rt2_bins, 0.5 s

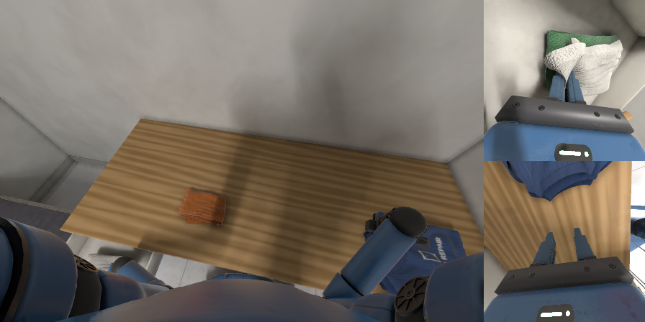R 320 -446 994, 13 -15 -98, -94 28 -17, 38. L 174 547 711, -2 48 -88, -4 88 48, 9. Base. Head 3 54. Camera 103 4 1712, 58 3 -81, 5 -100 0

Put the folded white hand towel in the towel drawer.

0 128 128 128 128 128 128 153 128 119 131 105 121 141 189 128 128 128 128 128
